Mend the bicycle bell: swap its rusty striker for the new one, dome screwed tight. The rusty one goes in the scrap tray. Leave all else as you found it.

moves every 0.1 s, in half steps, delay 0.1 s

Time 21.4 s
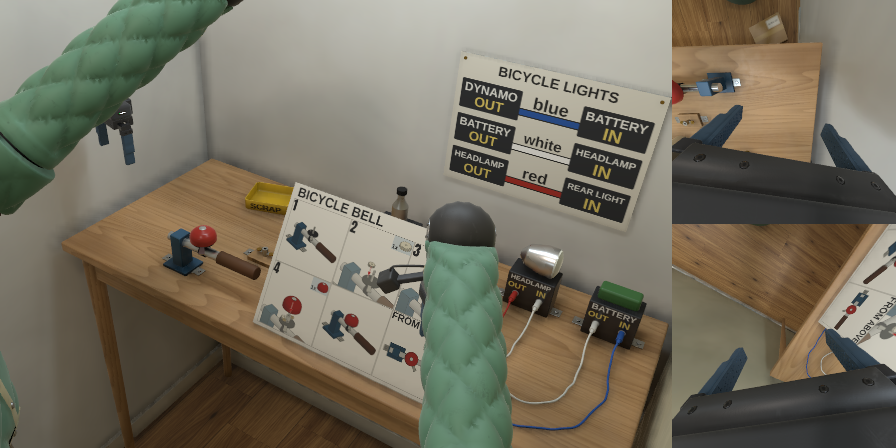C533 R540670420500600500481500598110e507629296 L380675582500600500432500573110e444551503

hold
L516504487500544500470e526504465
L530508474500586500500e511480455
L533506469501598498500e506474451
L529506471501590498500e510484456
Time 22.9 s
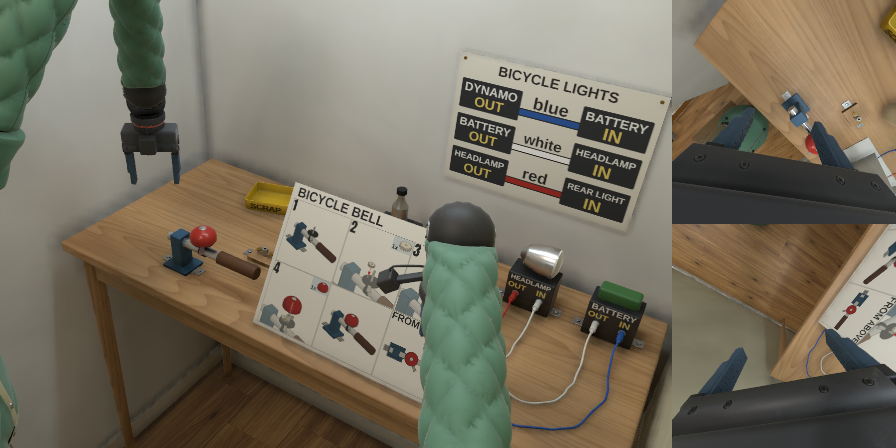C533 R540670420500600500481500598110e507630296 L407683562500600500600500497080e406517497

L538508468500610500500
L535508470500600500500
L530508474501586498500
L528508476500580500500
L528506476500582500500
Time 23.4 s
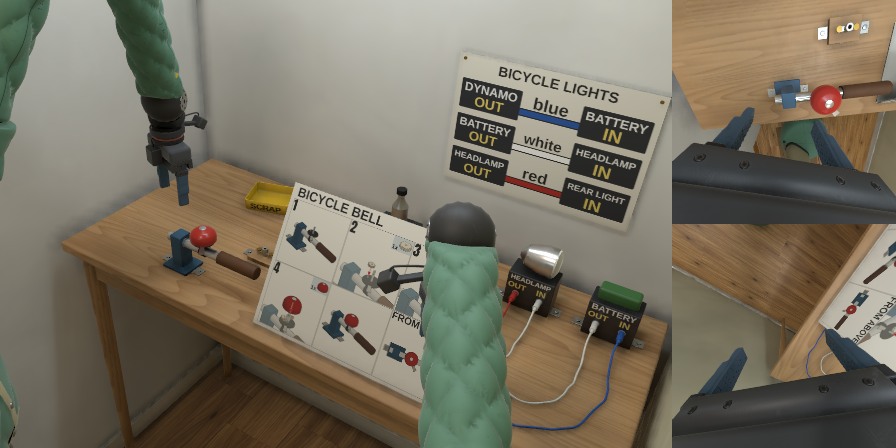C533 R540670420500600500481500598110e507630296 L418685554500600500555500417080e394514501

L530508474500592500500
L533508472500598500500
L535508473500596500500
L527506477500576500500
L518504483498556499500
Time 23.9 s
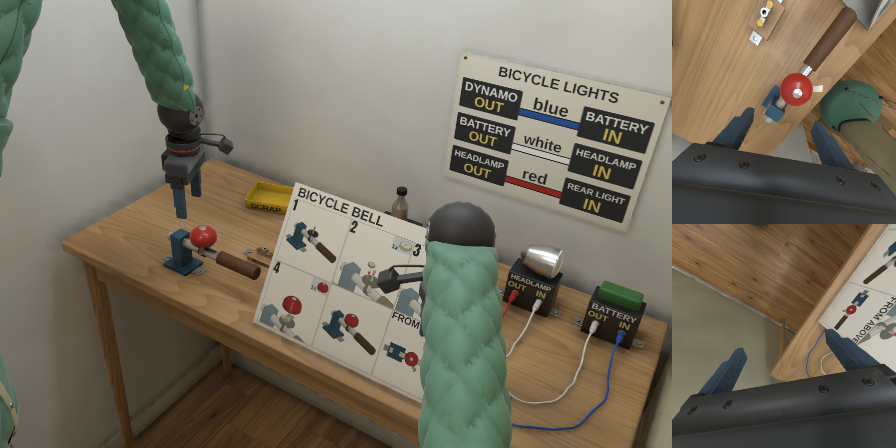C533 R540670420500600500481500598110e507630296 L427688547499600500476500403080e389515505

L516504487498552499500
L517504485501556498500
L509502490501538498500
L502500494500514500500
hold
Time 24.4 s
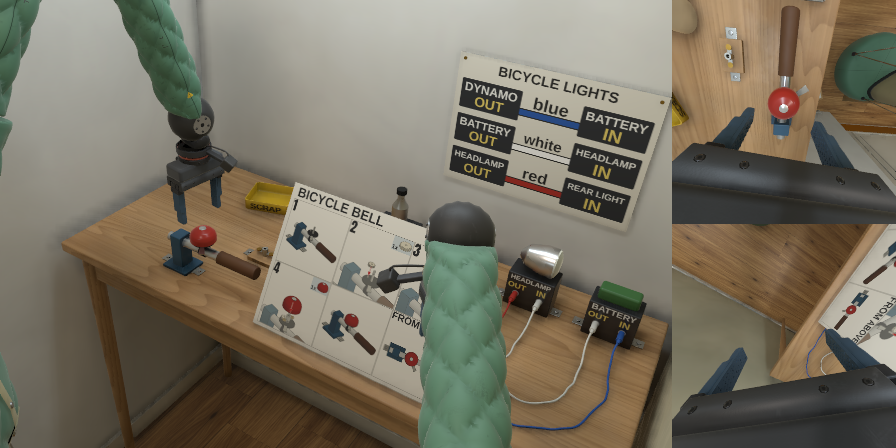C533 R540670420500600500481500598110e507630296 L432689543500600500433500425080e387516509

hold
L496498502
hold
L493498503
L492496502
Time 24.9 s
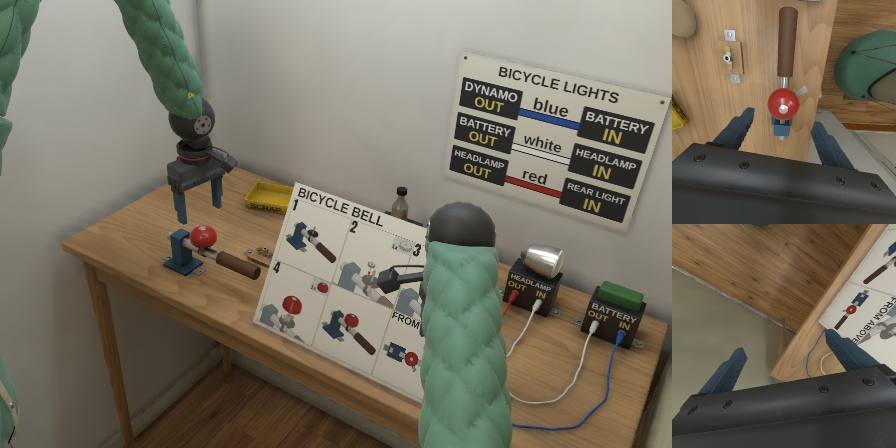C533 R540670420500600500481500598110e507630296 L433689543500600500433500426080e386516509

hold
hold
hold
L499510502500532500500
L501518503500562500500
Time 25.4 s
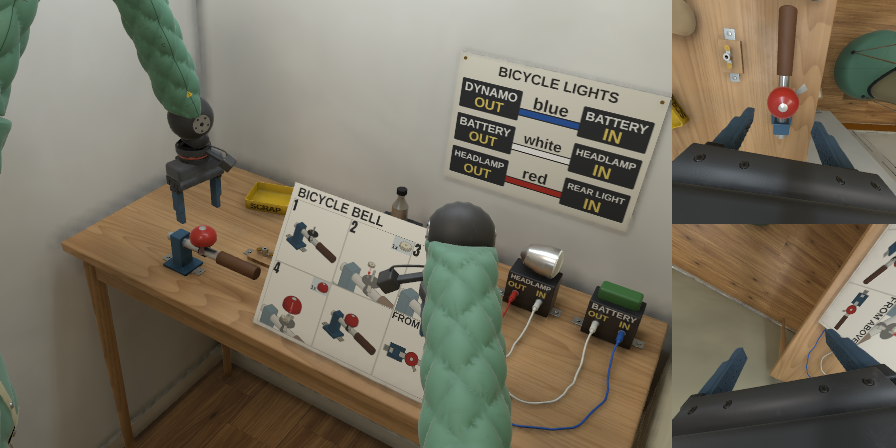C533 R540670420500600500481500598110e507630296 L432689543500600500431500427080e386516509

L498516503503552499500
L497508501503532499500
L498504499500526500500
L500508500500534500490e555536525
L500516500500554500500e578538517
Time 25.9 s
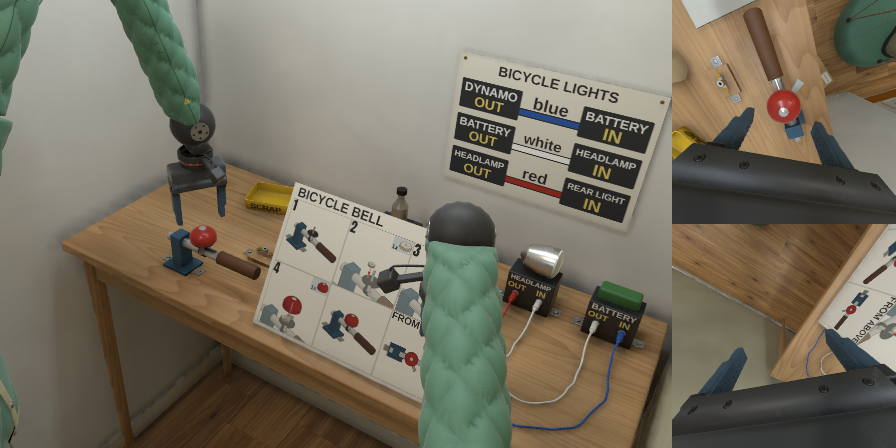C533 R540670420500600500481500598110e507630296 L433693544500600500408500460080e384519515

L500524500500574500500e597542510
L499528502500578500500e601542508
L497528501502572501500e596544507
L496520499502556501500e588540506
L494512498500534500500e576536505
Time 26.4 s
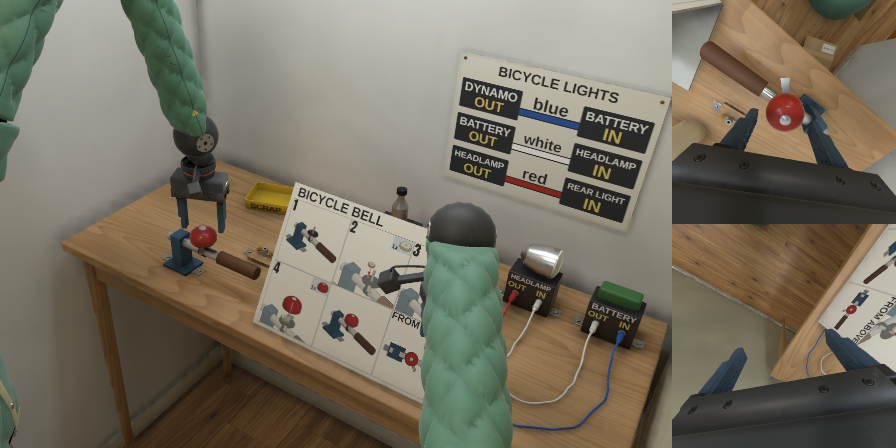C533 R540670420500600500481500598110e507630296 L434699544500600500402500521070e392523516

L494510501501534498500e574536504
L494520501501554498500e587542503
L496522502500554500500e591544501
L497516501500528500500e582540500
L497506501500508500460e569534498
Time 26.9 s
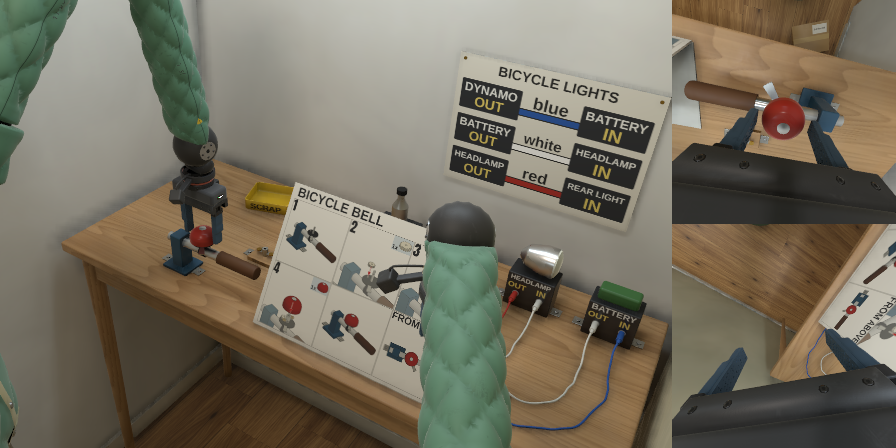C533 R540670420500600500481500598110e507629296 L433704544500600500417500556070e399526516

L496500499502500501460e563530497
L494498501502500501460e558530496
L494498501501500498460e558528496
L494498501500500500490e557528498
L494498501500500500490
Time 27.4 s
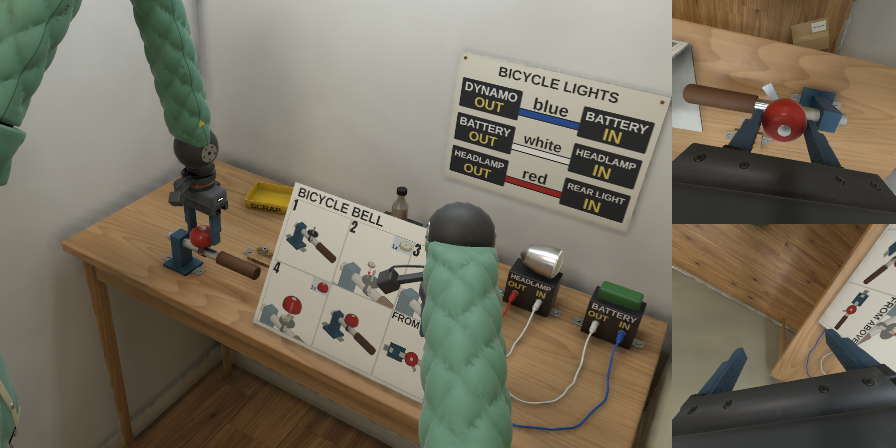C533 R540670420500600500481500598110e507630296 L433705544500600500418500557058e400526516

L494498501500500500490
hold
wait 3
L494498501502476501500
L494498501502448501500
L494496501500416500500
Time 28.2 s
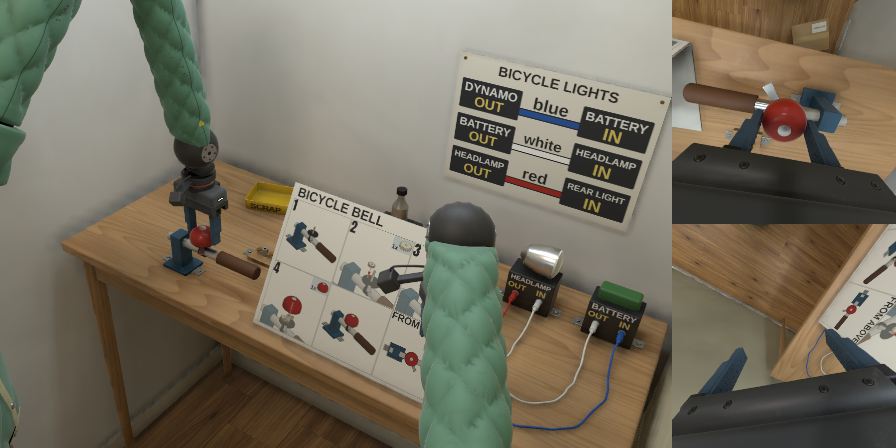C533 R540670420500600500481500598110e507630296 L433705544500600500415500553058e401526516

L494496501500392500500
L494494501500382500500
L497492501500380500500
L497492501502382501500e616532443
L499492502502382501500e623536436
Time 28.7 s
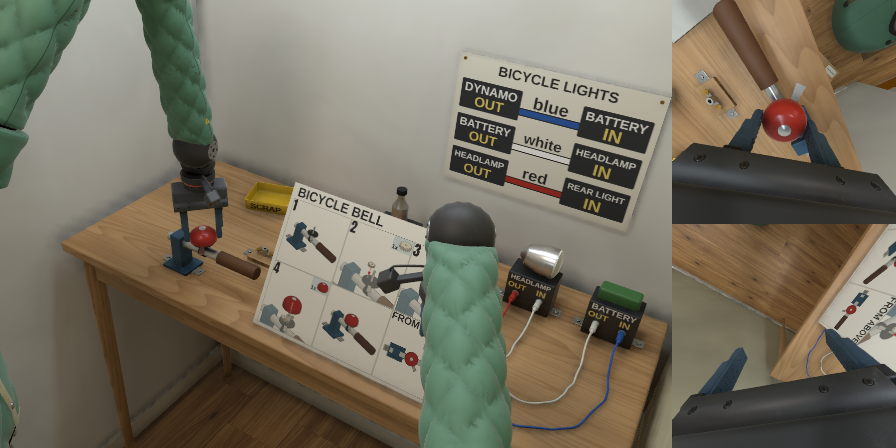C533 R540670420500600500481500598110e507630296 L433705544500600500407500462058e407526511

L499494502503380499500e626540431
R498500499 L501494503501382498500
L501494503501382498500
L499494504501382498500e645560407
L499494504503382499500
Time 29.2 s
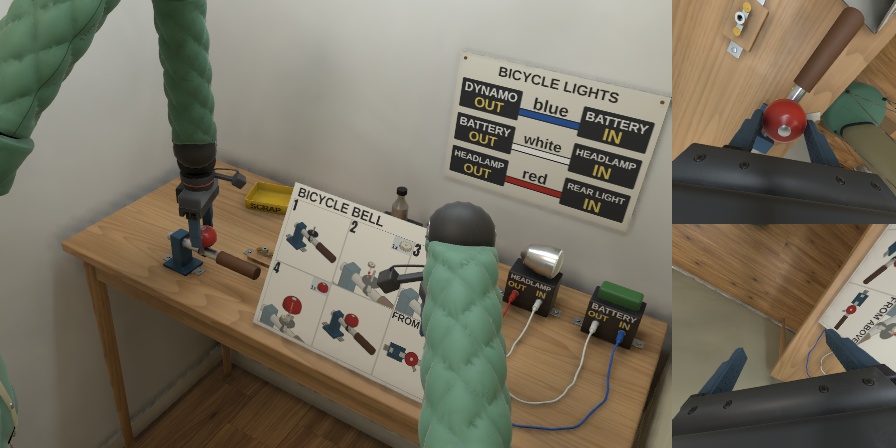C533 R540670420500600500481500598110e507629296 L433704543499600500491499400058e421528500

L501494506503382499500
L500496507503382499500
L498496506503378499500
L497496505503382499500e626596407
L497498505503384499500
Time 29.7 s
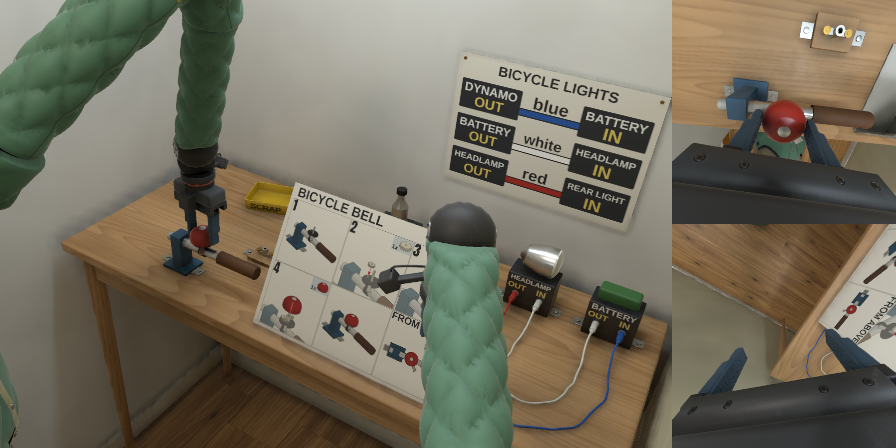C533 R540670420500600500481500598110e507629296 L433704543500600499585499447058e443538482

L497498505502380501500e605596416
L497498505502380501500
L497498505502382501500e584592429
L497498505502386501500
L497498505502388501500e568582442
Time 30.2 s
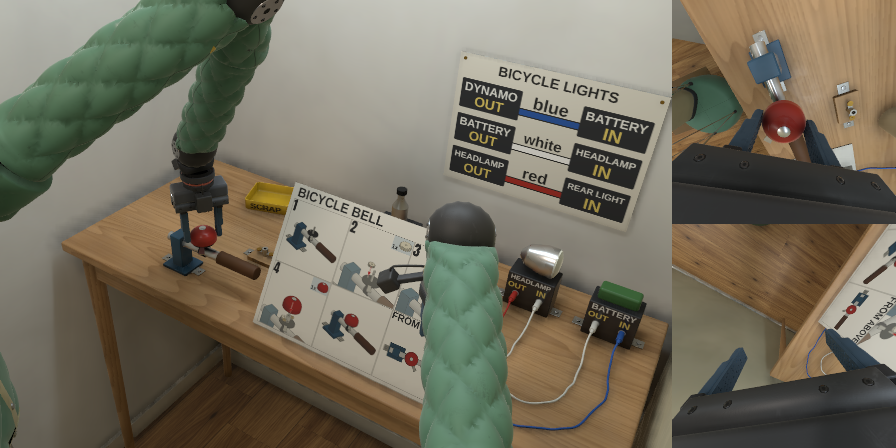C533 R540670420500600500481500598110e507629296 L433704543501600500587500550057e458550469

L498498503502388501500
L498498503500386500500e554574452
L499498504500384500500
L498498506500386500500e546570461
L498498506500388500500
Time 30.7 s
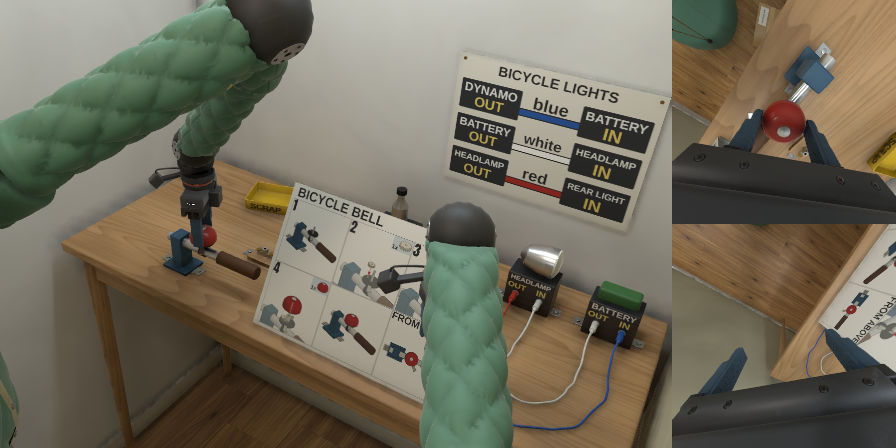C533 R540670420500600500481500598110e507629296 L433704543500600500501500600057e467560461

L498500506503416499500e534554467
L497500505503460499500
L497500505
hold
L497500505500502500510
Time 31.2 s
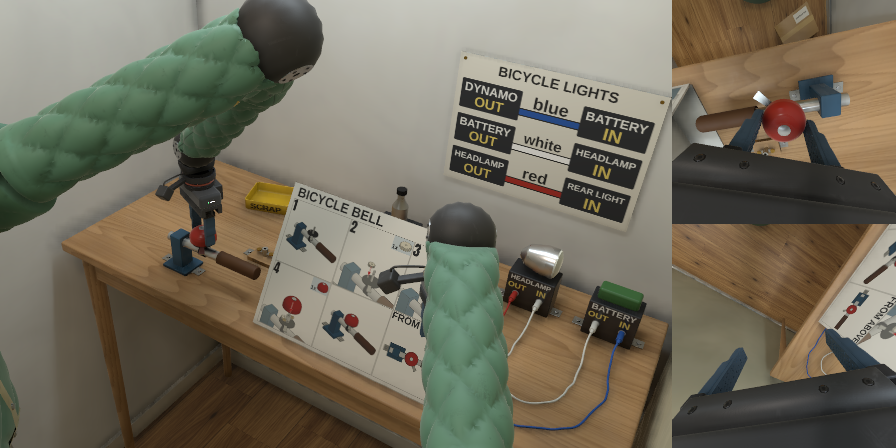C533 R540670419500600500481500598110e507629296 L433704543500600500444500583057e469564459

L495500504500508500508
L494502501501520498500
L494504498501548498500
L496502499500584500500e513522492
L494500501500604500500
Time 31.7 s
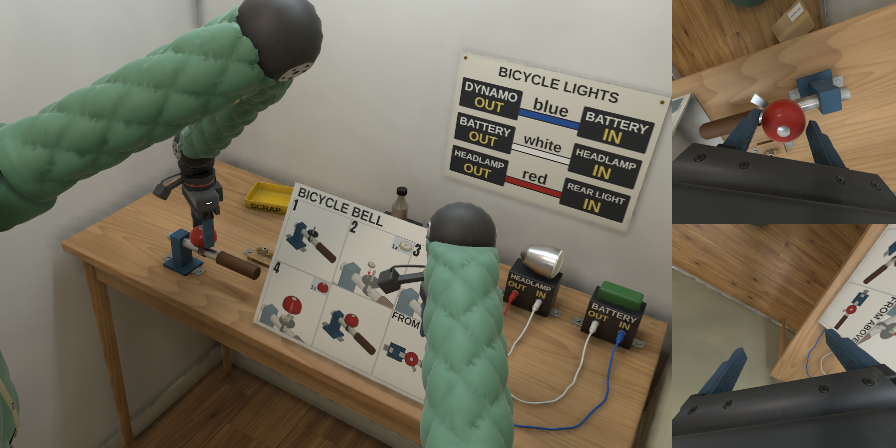C533 R540670420500600500481500598110e507629296 L433704543500600500459500591065e469563459

L494498501500612500500e506510499
L496500499500614500500
L497500501500616500500e506508502
L497500501500614500500
L496498502500614500500e503506507
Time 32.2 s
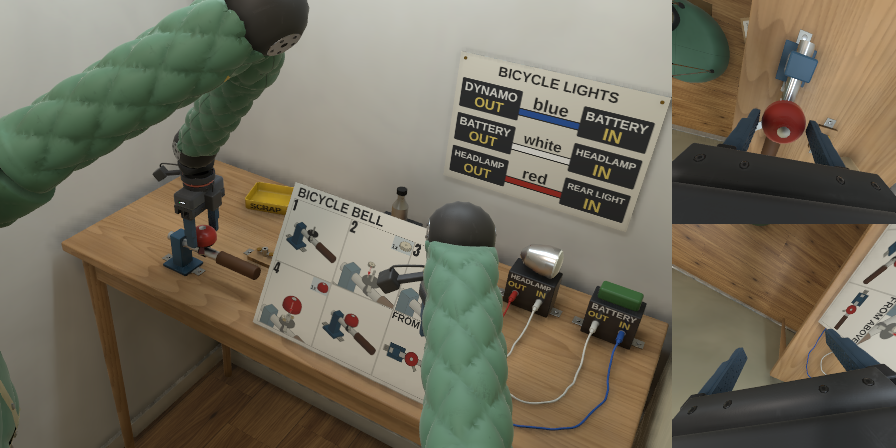C533 R540670420500600500481500598110e507629296 L433704543500600500555500583065e463556465

L494500501501616498500
L496500502501618498500e498502513
L494500501500618500500
L497498501500620500500e495500518
L497498501501622498500
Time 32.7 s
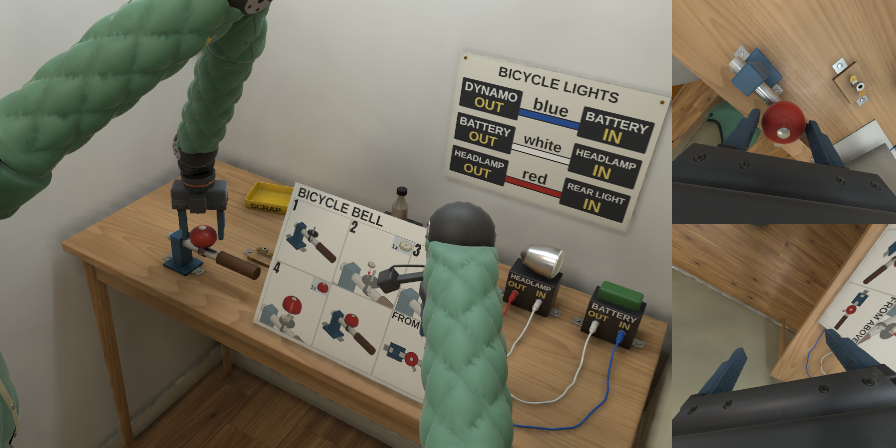C533 R540670420500600500481500598110e507629296 L433704543500600500600500493065e454546473

L496498502501622498500
L493498503501622498500
L494498501500620500500
L497500501500614500460
L497498501501566498460
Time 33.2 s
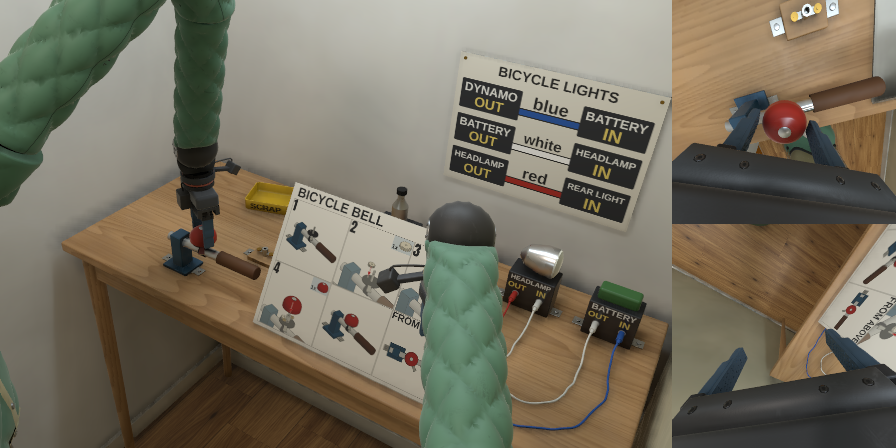C533 R540670420500600500481500598110e507629296 L433704543500600500537500407065e434533490

L496498502501504498460
L496496502502442501490
L496496502502400501490
L496494502501380498490
L494492501501374498500
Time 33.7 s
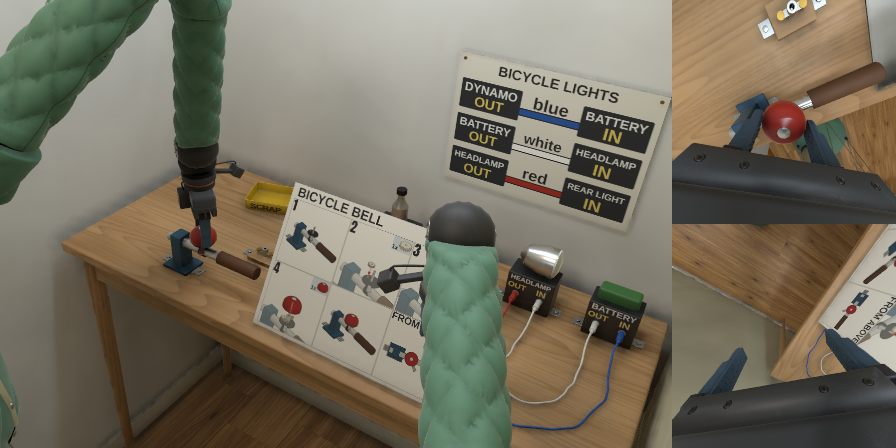C533 R540670420500600500481500598110e507630296 L433704543499600500544500410058e436534488

L493492503503374499500e628598401
L494494501502374501500e616598407
L494494501502378501500
L494496501502384501500
L494496501500386500500e578588435
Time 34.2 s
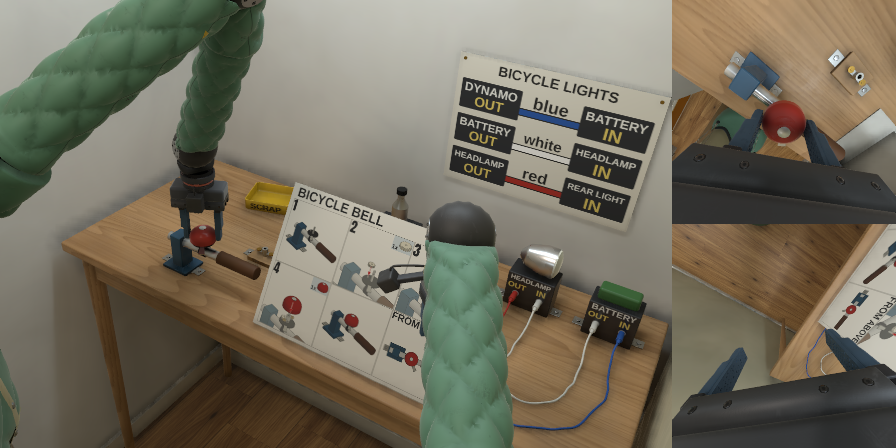C533 R540670420500600500481500598110e507629296 L433704543500600500600500502058e455546472

L496496502500384500500e567580444
L496496502500384500500
L497498501500384500500e558576450
L497498501500384500500
L496498502500386500500e548570458
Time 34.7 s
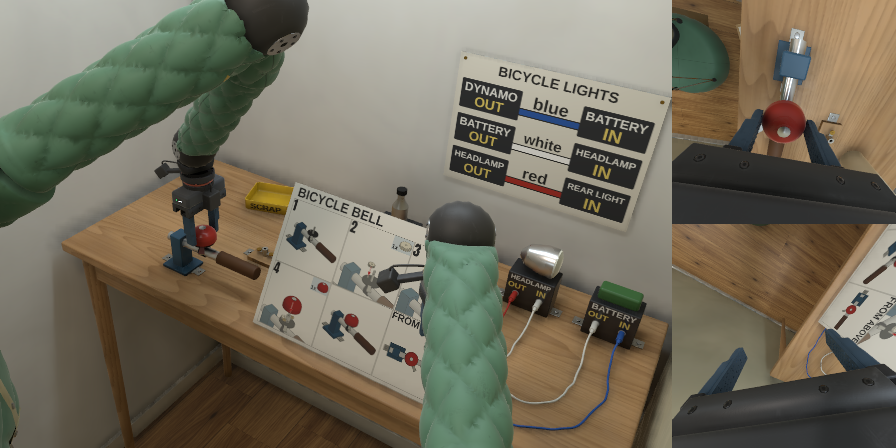C533 R540670420500600500481500598110e507629296 L433704543500600500547500588058e465557463

L496498502500386500500
L496498502500388500500e539562464
L498498503501388498500
L498498503501386498500e532556466
L498498503501390498500
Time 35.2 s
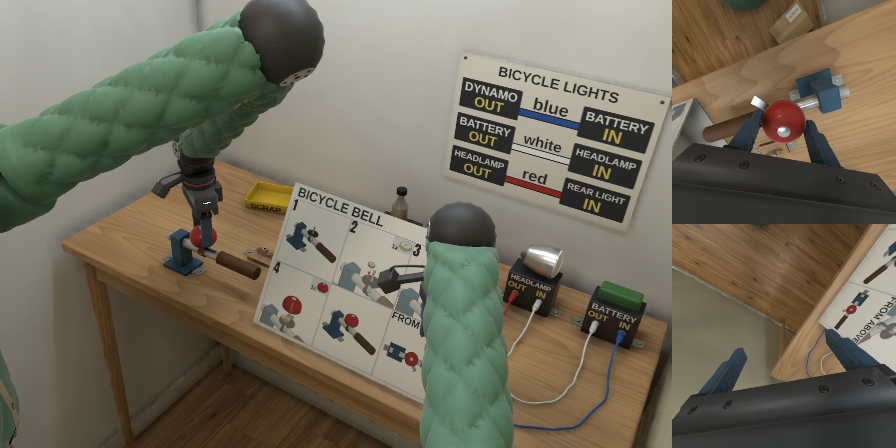C533 R540670420500600500481500598110e507629296 L433704543500600500448500585058e470565457

L498498503500388500500e531554468
L498498503500390500500
L496498502503390499500e527550467
L496498502503388499500
L496498502500418500500
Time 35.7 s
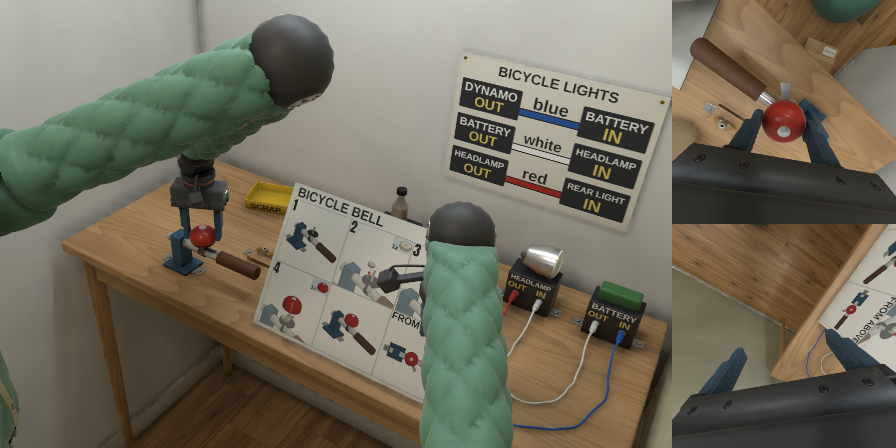C533 R540670420500600500481500598110e507629296 L433704543500600500400500501058e473570454

L496498502500460500500
hold
hold
L495500504500512500510e512526489
L495502504500528500508
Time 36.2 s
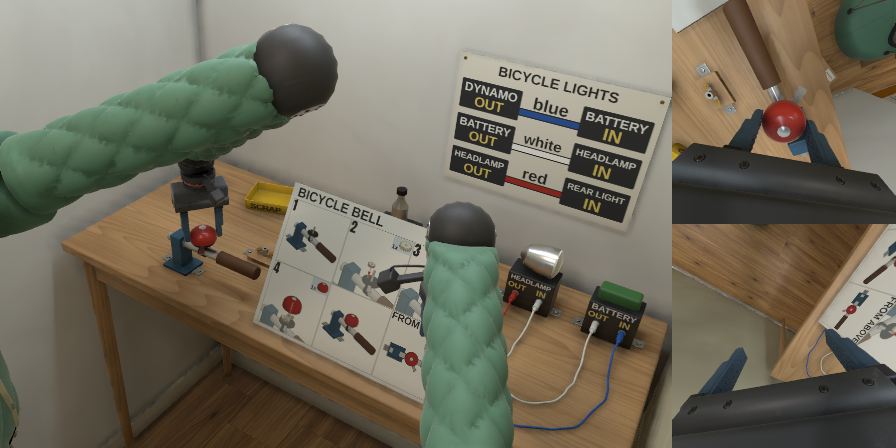C533 R540670420500600500481500598110e507629296 L433704543500600500407500464058e475573453

L495502504500562500500
L496502502500594500500e509522490
L496502502500608500500
L494500501500610500500e507514493
L496500499500610500500
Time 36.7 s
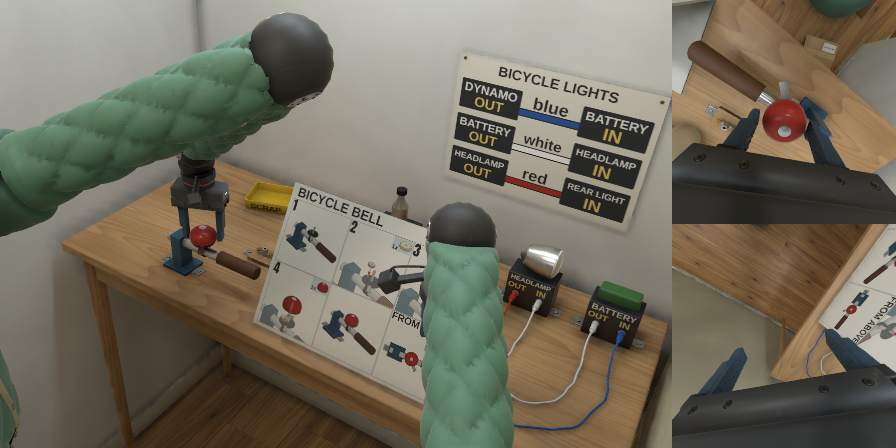C533 R540670420500600500481500598110e507629296 L433704543500600500403500526066e473570455

L496500499500610500500e509514494
L496500499500610500500
L496500502500612500500e508512496
L496500502500610500500
L496500502500612500500e507512497
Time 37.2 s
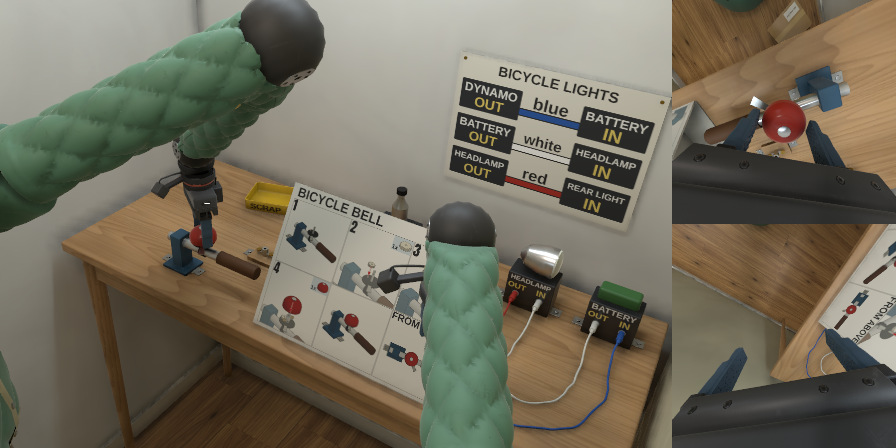C533 R540670420500600500481500598110e507629296 L433704543500600500470500595066e469564459

L496500499500612500500
L496500499500614500500e507510500
L494498501500616500500
L496498502501618498500e504506505
L496500502500616500500e501506506
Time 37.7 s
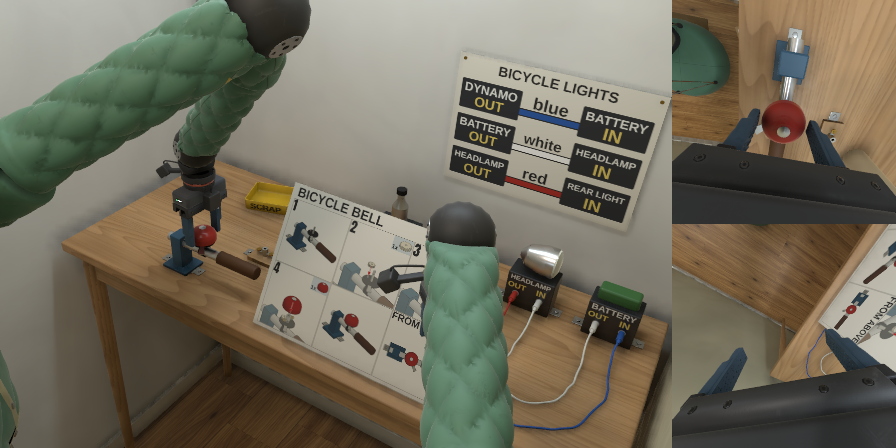C533 R540670420500600500481500598110e507629296 L433704543500600500567500574066e464556464

L496500502500618500500
L497500501500616500500
L496500499501616498500
L494498501501614498500e495500521
L494498501500616500500
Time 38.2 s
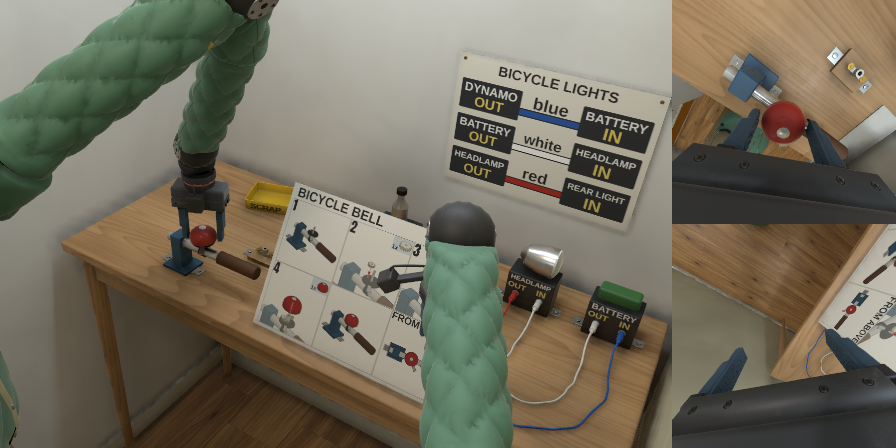C533 R540670420500600500481500598110e507629296 L433704543500600500597500477066e455546472

L496498502500622500500e488498528
L496500502500624500500
L496498502501622498460
L496498502501586498460
L496498502501524498460
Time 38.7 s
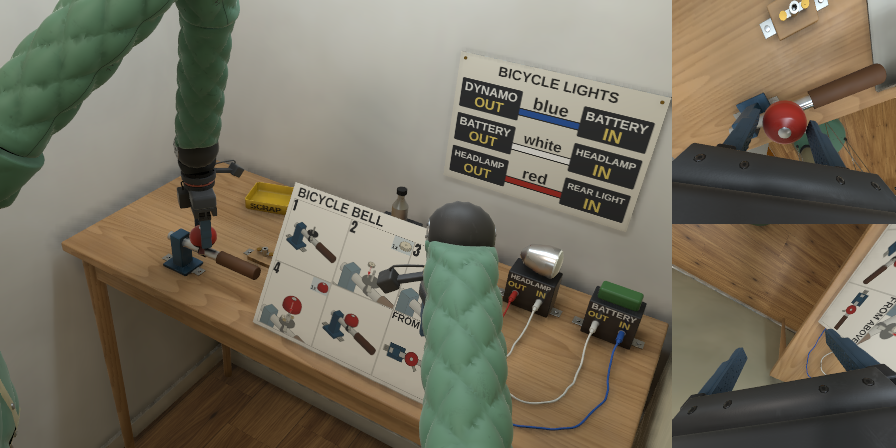C533 R540670420500600500481500598110e507629296 L433704543500600500524500403066e436534488

L496498502500458500460
L496496502500410500490
L496496502502386501490
L496494502503376499490
L496494502503374499500
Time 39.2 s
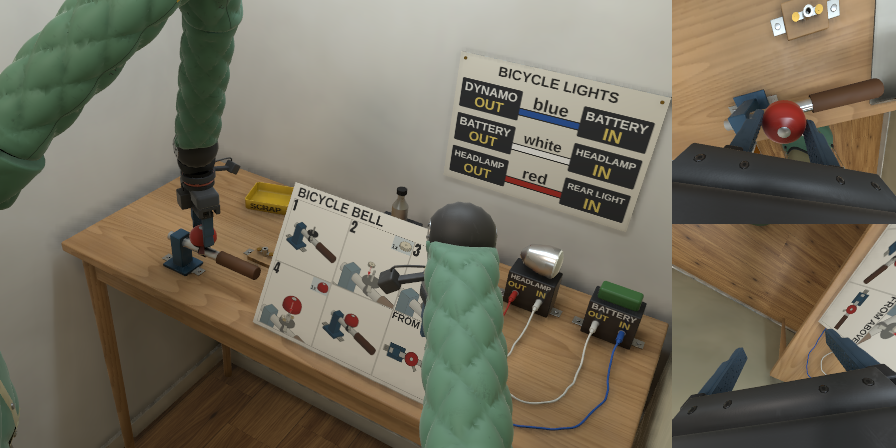C533 R541670420500600500481500598110e507630296 L433704543500600499568499426056e447540479

L495494504502380501500e606598415
L495494504502380501500
L496494502502382501500e583590431
L496494502502380501500
L496496502502380501500e569584441
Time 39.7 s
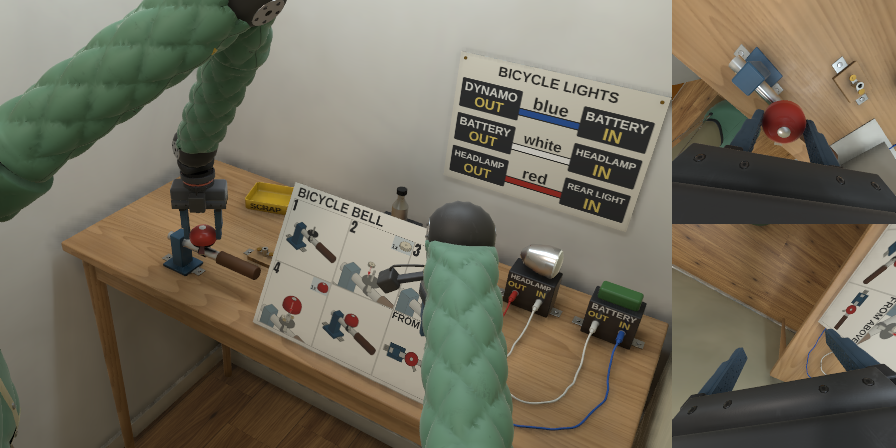C533 R540670420500600500481500598110e507629296 L433704543500600500599500514056e458550469

L496496502502384501500
L496496502500384500500
L496496502500386500500e550572452
L496496502500386500500
L496496502500386500500e542566459
